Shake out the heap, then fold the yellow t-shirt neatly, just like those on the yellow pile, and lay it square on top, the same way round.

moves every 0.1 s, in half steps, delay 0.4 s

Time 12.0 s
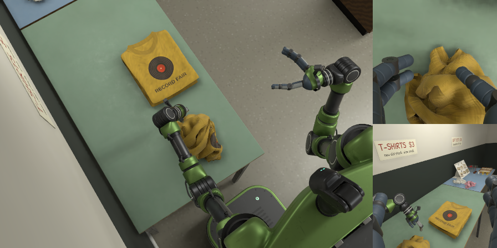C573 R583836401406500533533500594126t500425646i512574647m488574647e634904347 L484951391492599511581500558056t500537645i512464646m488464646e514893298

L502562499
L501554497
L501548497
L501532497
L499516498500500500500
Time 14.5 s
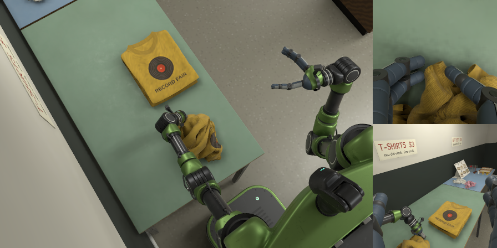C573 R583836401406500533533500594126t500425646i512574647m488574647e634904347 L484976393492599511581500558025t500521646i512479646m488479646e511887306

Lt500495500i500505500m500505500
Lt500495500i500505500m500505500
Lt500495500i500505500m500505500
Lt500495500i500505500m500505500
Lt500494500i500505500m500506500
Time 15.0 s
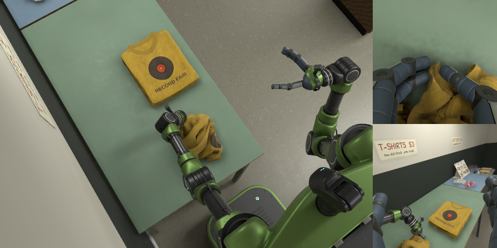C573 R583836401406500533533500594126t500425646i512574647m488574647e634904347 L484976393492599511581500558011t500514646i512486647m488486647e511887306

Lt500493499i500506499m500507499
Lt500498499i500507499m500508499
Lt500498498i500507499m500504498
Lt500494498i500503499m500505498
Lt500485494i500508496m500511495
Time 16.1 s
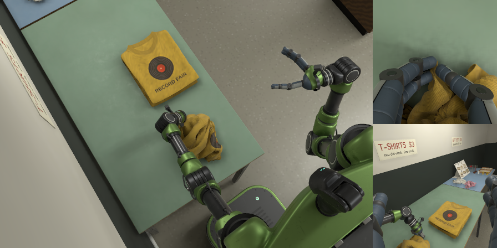C573 R583836401406500533533500594126t500425646i512574647m488574647e634904347 L484976393492599511581500558000t500509647i512493648m488491648e511887306

Lt500482491i500512494m500516493
Lt500486494i500509496m500512495
Lt500488495i500507497m500511496
hold
Lm500511495
Lt500488494i500508496
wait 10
L501478497503500501500
L500458496505500502500
L502442495507500506500
L502436493508500505500
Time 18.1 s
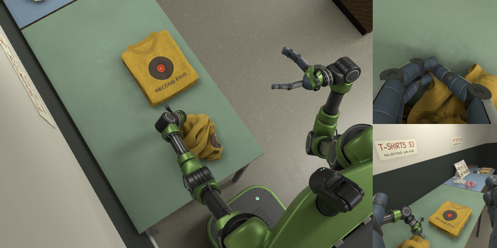C573 R583836401406500533533500594126t500425646i512574647m488574647e634904347 L484976393492599511581500558000t500506646i512495646m488492648e511887306

L504434492508500505500
L502434493508500505500
L502436493507500506500
L502434493508500505500
L504426492511502507500
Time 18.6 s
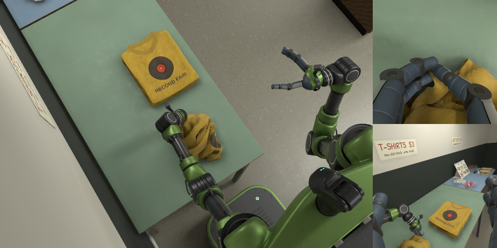C573 R583836401406500533533500594126t500425646i512574647m488574647e634904347 L484968393489598515581500558000t500506646i512496646m488492648e514892300

L503418490514504508500
L504412488514506510500
L506408487517508511500t500487494i500509496m500512495
L506406487517508511500t500485492i500511495m500514494
L506406487517508511500t500483491i500512494m500516493
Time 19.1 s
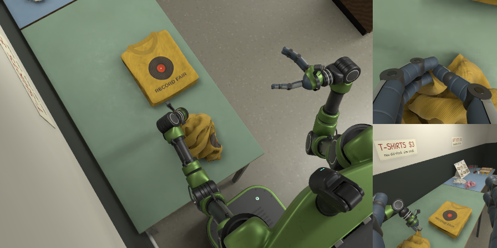C573 R583836401406500533533500594126t500425646i512574647m488574647e634904347 L484954392485597521582500558000t500506646i512496646m488492648e517897294

L506408487517508511500t500481489i500514493m500517492
L506408487517508511500t500479488i500515492m500519491
L506408487519508510500t500477486i500517491m500520489
L504408488519508510500
L504408488517508511500
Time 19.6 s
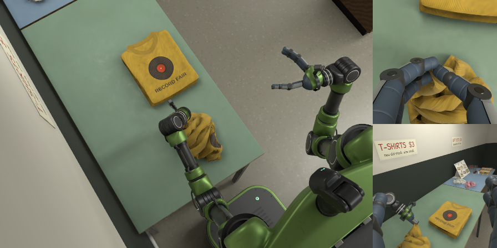C573 R583836401406500533533500594126t500425646i512574647m488574647e634904347 L485935391480592533584499554000t500505646i512496646m488493648e520900287

L505406485517508511500m500520490
L507400485521510511500
L509396484523512511500
L508390482526512512500
L508390482526512512500
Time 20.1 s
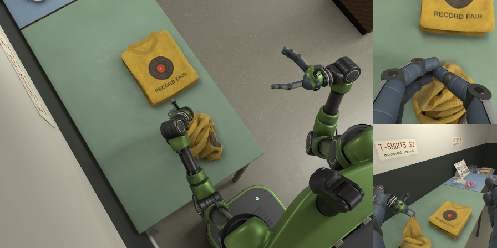C573 R583836401406500533533500594126t500425646i512574647m488574647e634904347 L486917389475586545587500549000t500504645i512497646m488493647e522902284

L508388482528512511500
L508388482528512511500
L509388484528512511500
L508388482527512509500
L510388481527512509500
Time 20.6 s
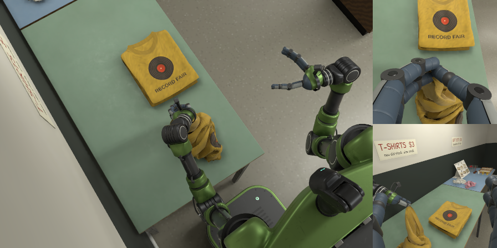C573 R583836401406500533533500594126t500425646i512574647m488574647e634904347 L488895386473575561591499541000t500504645i512497646m488493647e522902283

L510388481528512511500
L511388483528512511500
L509394484526512512500
L506422487518508508500
hold
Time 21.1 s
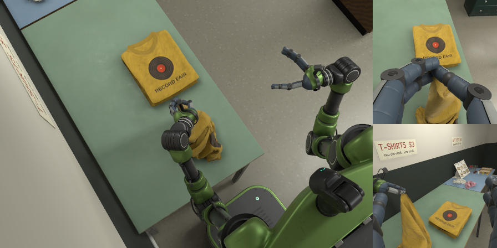C573 R583836401406500533533500594126t500425646i512574647m488574647e634904347 L490872384474560576594499533000t500504645i512497646m488493647e519901284

hold
hold
hold
hold
hold
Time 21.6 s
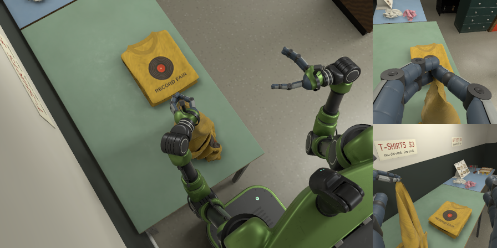C573 R583836401406500533533500594126t500425646i512574647m488574647e634904347 L491856382475547585596500528000t500504645i512497646m488493647e515899287

hold
L502466493506504500500
L503436490511506502500
L504410488517508504500
L506400487518508504500
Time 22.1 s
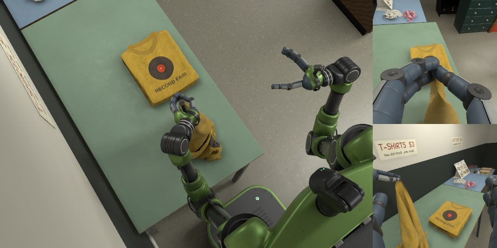C573 R583836401406500533533500594126t500425646i512574647m488574647e634904347 L491856382475547585596500528000t500504645i512497646m488493647e515899287

L506398487518508504500
L506398487518508504500
L506398487518508504500
L506396487518508504500
L506396487518508504500
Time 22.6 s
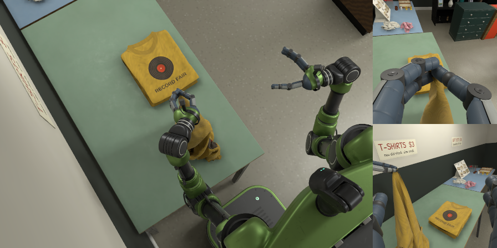C573 R583836401406500533533500594126t500425646i512574647m488574647e634904347 L492842381478539589597500524000t500504645i512497646m488493647e511896291

L506396487518508504500
L506398487520508503500
L506402487518508504500
L505430490514506503500
hold
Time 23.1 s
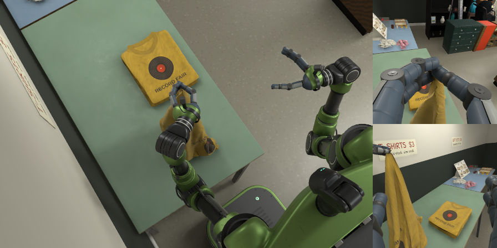C573 R583836401406500533533500594126t500425646i512574647m488574647e634904347 L493821379483527595598500518000t500504645i512497646m488493647e503888299

L500484496
hold
L501496497
hold
hold
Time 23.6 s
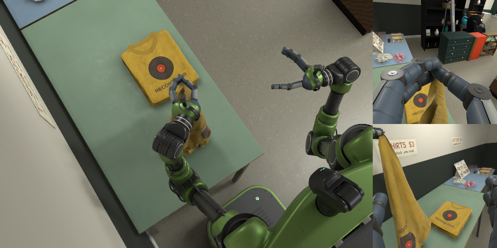C573 R583836401406500533533500594126t500425646i512574647m488574647e634904347 L494807378486518597599500514000t500504645i512497646m488493647e497880305

hold
hold
hold
hold
R500496496 L501496497
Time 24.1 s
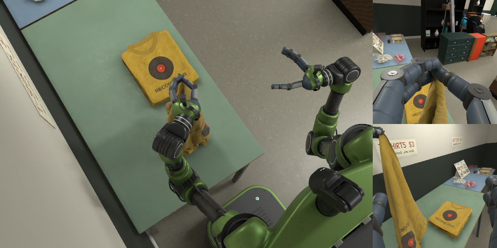C573 R583836401406500533533500594126t500425646i512574647m488574647e634904347 L494806378486517597599500514000t500504645i512497646m488493647e496880305

R500486496e499488503 L501488497e500490500
R500472496e499474503 L501472497e500474500
R501456497e500458504 L500456496e498458501
R501440497e500448511 L502440495e496444506
R501436497e500444511 L502436495e496440506
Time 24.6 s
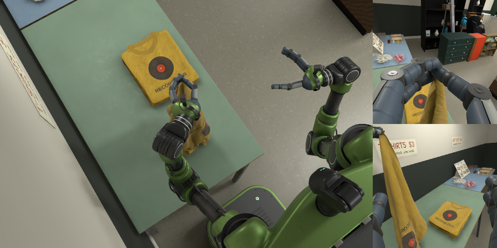C573 R583835401406500533533500594126t500425646i512574647m488574647e634904347 L494806378486517597599500514000t500504645i512497646m488493647e496880305

R500438496e500444506 L500438496e497440503
R500442496e499444503 L500442496e498444501
R499444496e498444501 L500444496e499446498
R499444496e498444501 L500442496e500444500
R501444497e498444501 L500442496e500444500
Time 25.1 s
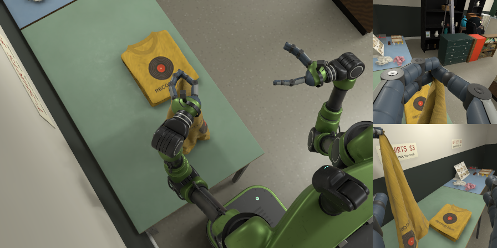C573 R583826401406500533533500594126t500425646i512574647m488574647e634896348 L494796378486518597599500514000t500504645i512497646m488493647e496871306

R501444497e500444500 L501444497e500446500
R501444497e498444501 L501444497e500446500
R500448496e499446498 L501448497e501448497
R500458496e497450491 L500456496e505456492
R500472496e498464488 L500472496e505472492
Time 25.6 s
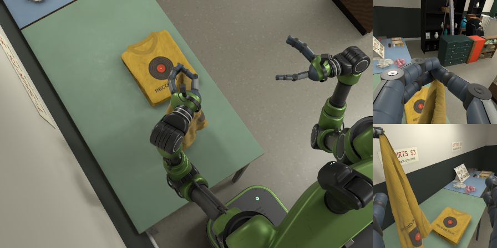C573 R583814401406500533533500594126t500425646i512574647m488574647e634885349 L494785378486518597599500514000t500504645i512497646m488493647e496860306

hold
hold
hold
hold
hold
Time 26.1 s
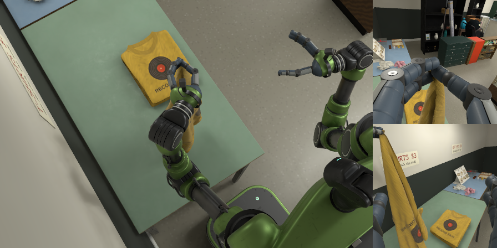C573 R583806401406500533533500594126t500425646i512574647m488574647e634875347 L494776378486518597599500514000t500504645i512497646m488493647e496850305

hold
hold
hold
R499500498 L500498496500502500500
R490510508501498502500 L504504499498510501500
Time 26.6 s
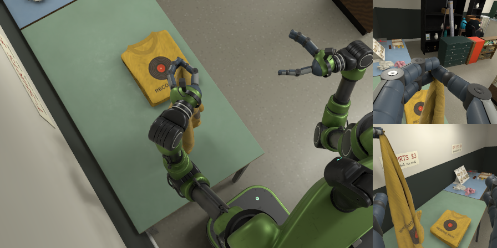C573 R583806401406500533533500594126t500425646i512574647m488574647e634874347 L494776378486518597599500514000t500504645i512497646m488493647e497850305

R481524518501496502500 L508510504496520501500
R470534524501494502500 L510514505494526502500
R467538525501494502500 L510514505494530502500
R464542524499494503500 L509512501494530502500
R463544522499494503500 L510510498496532501500
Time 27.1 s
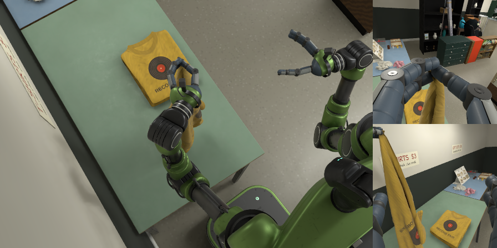C573 R582807401406500533533500594126t500425646i512574647m488574647e633874347 L494777378489518598599500511000t500504645i512497646m488493647e496850305

R463548520501494502500 L511508494498532501500
R461550517501494502500 L509506490500532500500
R461552515500492500500 L508504488502532499500
R459554511500492500500 L506504487501532497500
R459554509500492500500 L505502485503532497500
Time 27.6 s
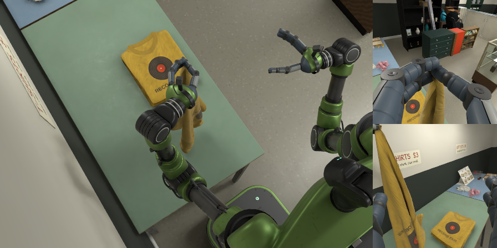C573 R575815407404498529529501596126t500425646i512574647m488574647e631875345 L497780380509522597600502490000t500504645i512497646m488493647e494848304

R457558505500492500500 L503500484503532497500
R456558502500492500500 L501496480505530496500
R456560497499492498500 L500494477507530495500
R457562493499492498500 L499492475508530493500
R456564491501492497500 L497490474510530492500
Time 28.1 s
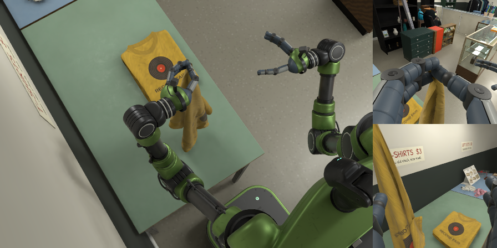C573 R567826410403497523523501597126t500425646i512574647m488574647e628876343 L499781378530521593595501469000t500504645i512497646m488493647e491847303

R457564488501490497500 L493488470510530492500
R456566486501490497500 L493486469512530491500
R457568482499490498500 L490484467513528489500
R457568477499488498500 L487484466515528488500
R458568473501488497500 L484482463515528488500
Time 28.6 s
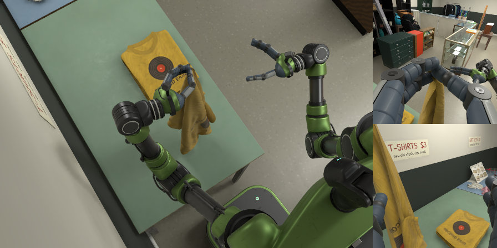C573 R558839410402498518518501598126t500425646i512574647m488574647e626876340 L499780373550514585586499449000t500504645i512497646m488493647e488845302

R458568469501488497500 L482480462517526487500
R460570466501488497500 L479478461517526487500
R463568465501488497500 L479478461517524487500
R475550473 L485484471513518489500
hold
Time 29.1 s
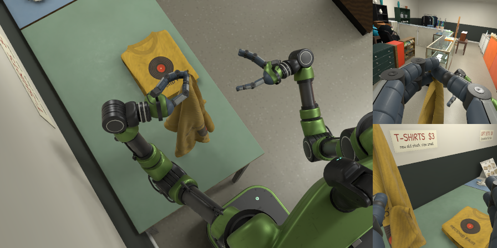C573 R548853406400499510510500600126t500425646i512574647m488574647e624877337 L496777367567502574574499433000t500504644i512497646m488493647e485844301

hold
hold
L503498497
hold
hold
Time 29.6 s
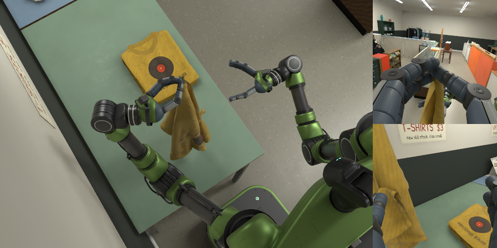C573 R542863401400500504504500600126t500425646i512574647m488574647e623878334 L493774361576491565565500424000t500503644i512497646m488493647e483843300

hold
R502498499
hold
hold
hold
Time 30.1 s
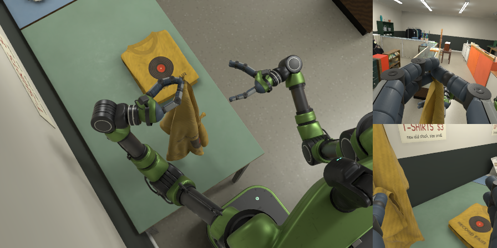C573 R542863401400500504504500600126t500425646i512574647m488574647e623878334 L493774361576491565565500424000t500503644i512497646m488493647e483843300

hold
hold
hold
hold
hold
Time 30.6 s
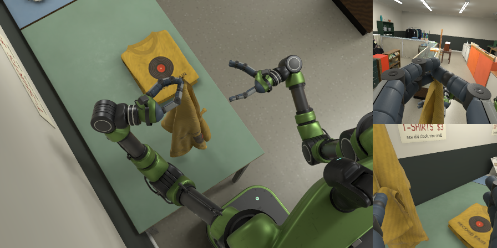C573 R542863401400500504504500600126t500425646i512574647m488574647e623878335 L493774361576491565565500424000t500503644i512498645m488493647e483843300

hold
hold
hold
hold
hold
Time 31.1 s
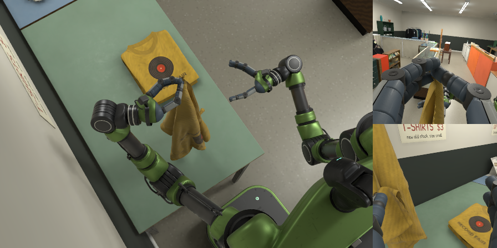C573 R542863401400500504504500600126t500425646i512574647m488574647e623878335 L493774361576491565565500424000t500503644i512498645m488493647e483843300

hold
hold
hold
hold
R502510493 L509502512495490504500
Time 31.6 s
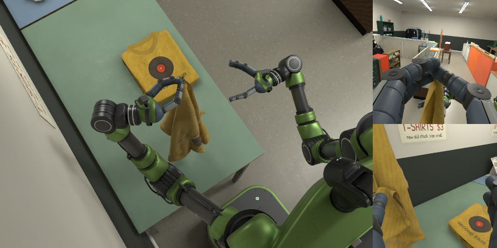C573 R542863401400500504504500600126t500425646i512574647m488574647e623878335 L493774361576491565565500424000t500503644i512498645m488493647e483843300

R502522489498502501500 L514504525492482507500
R503530484498504501500 L516506537488476509500
R504534482497506499500 L517508539488472509500
R505534479499506498500 L514506537488470509500
R503534480499506498500 L510506537488470509500
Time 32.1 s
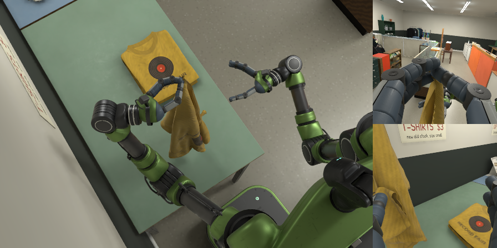C573 R542864401400500504504500600126t500425646i512574647m488574647e623878334 L493774362574492567567499426000t500503644i512498645m488493647e483843300

R504534477499506498500 L506504534490470508500
R503536480499506498500 L504504533491470505500
R505536479499506498500 L503502531493470505500
R504536477 L500502530493468505500
R506534476499504498500 L497498527493468505500
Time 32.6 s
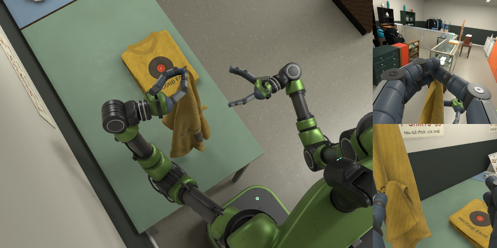C573 R543871398400501508508501600126t500425646i512574647m488574647e625879329 L495776371560503580580498440000t500503644i512498645m488493647e485844301

R505534474499506498500 L496496525496468506500
R505534474499506498500 L493494522498468505500
R505534474 L491494521500468504500
R505534474499504498500 L489492517499468503500
R507534474499504498500 L487490516501468502500
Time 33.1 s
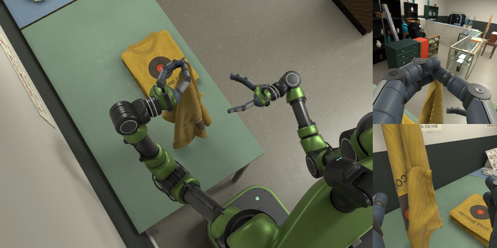C573 R543879394401502511511501599126t500425646i512574647m488574647e626879323 L494777378541509591591498459000t500503644i512498645m488493647e487845302

R507534474500506496500 L487486511503468501500
R507534474 L486484509503468501500
R508534471500504496500 L485482506504468500500
R508534471501504497500 L484480502504468500500
R508534471501504497500 L480478499507468502500
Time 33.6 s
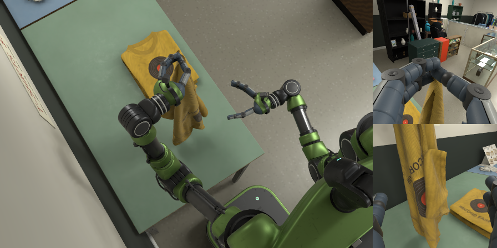C573 R544886389401503515515502599126t500425646i512574647m488574647e628880316 L492776382520511597598501480000t500503644i512498645m488493647e489846303

R508532471501504497500 L482476496509468501500
R510532471500504496500 L481476494509468501500
R510532471500504496500 L481474490511468500500
R510534469500504496500 L480472486510468498500
R510532469 L481470484512470498500
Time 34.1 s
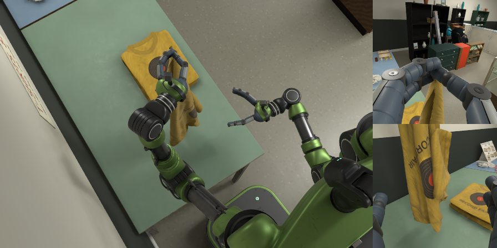C573 R546893384402505518518501598126t500425646i512574647m488574647e630879310 L487772384498508600600502502000t500503644i512499645m488493647e492847304

R508522476 L486476486508478499500
hold
hold
hold
hold
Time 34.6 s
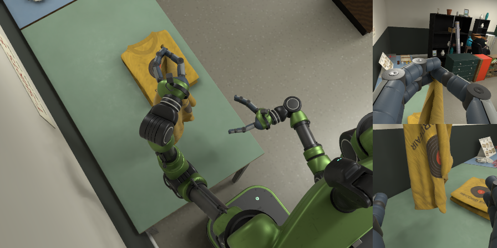C573 R547900378402508520520500598126t500425646i512574647m488574647e633879304 L482767382476501597597500524000t500503644i512499645m488493647e494848305

hold
hold
hold
hold
hold
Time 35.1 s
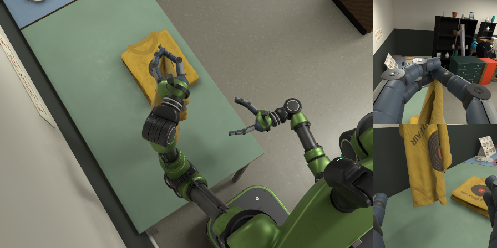C573 R548901377402508520520500598126t500425646i512574647m488574647e633879303 L482766382473500596596500527000t500503644i512499645m488493647e494848305

hold
hold
hold
hold
hold
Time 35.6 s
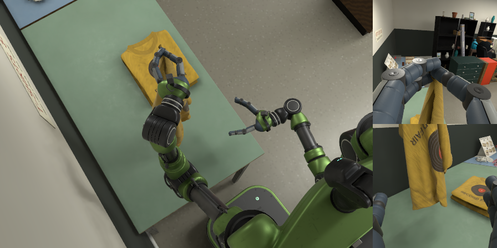C573 R548901377402508520520500598126t500425646i512574647m488574647e633879303 L482766382473500596596500527000t500503644i512499645m488493647e494849305

hold
hold
hold
hold
hold
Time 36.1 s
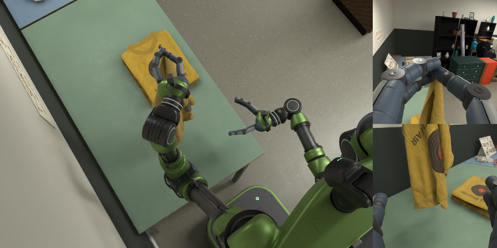C573 R548901377402508520520500598126t500425646i512574647m488574647e633879303 L482766382473500596596500527000t500503644i512499645m488493647e494849305

hold
hold
hold
hold
hold
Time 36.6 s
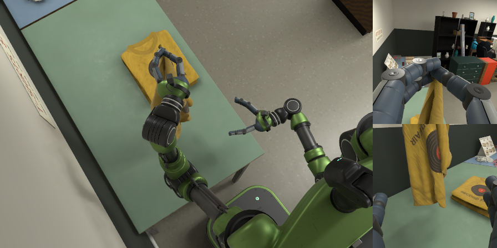C573 R548901377402508520520500598126t500425646i512574647m488574647e633879303 L482766382473500596596500527000t500503644i512499645m488493647e494849305

hold
hold
hold
hold
hold
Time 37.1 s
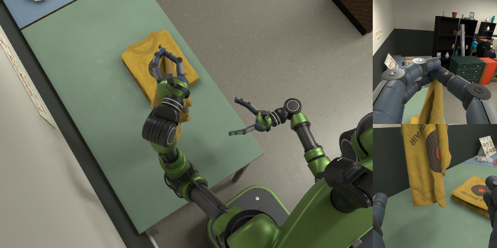C573 R548901377402508520520500598126t500425646i512574647m488574647e633879303 L482766382473500596596500527000t500503644i512499645m488493647e494849305

hold
hold
hold
hold
hold
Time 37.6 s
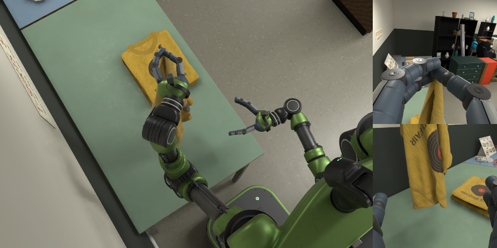C573 R548901377402508520520500598126t500425646i512574647m488574647e633879303 L482766382473500596596500527000t500503644i512499645m488493647e494849305

R498500501t500501500i500499500m500499500
R478502510t500509500i500491500m500491500
R457506522t500512500i500488500m500488500
R441508531t500511500i500489500m500489500
R434510535t500511499i500490499m500490499
R430510537t500511500i500489500m500489500
R430510537t500511500i500489500m500489500
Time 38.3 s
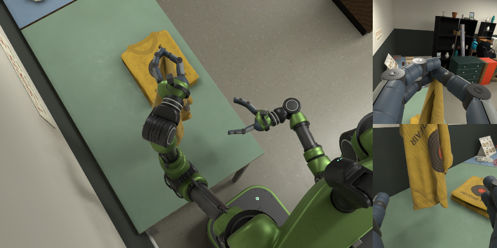C573 R545901379402508520520500598116t500433646i512566647m488566647e632879305 L482766381473500596596500527000t500503644i512499645m488493647e494849305

R430510537t500512500i500488500m500488500
R434508535t500511500i500489500m500489500
R453506524t500501500i500500499m500500499
R474502512t500507500i500495500m500495500
R493500503499502498500t500503500
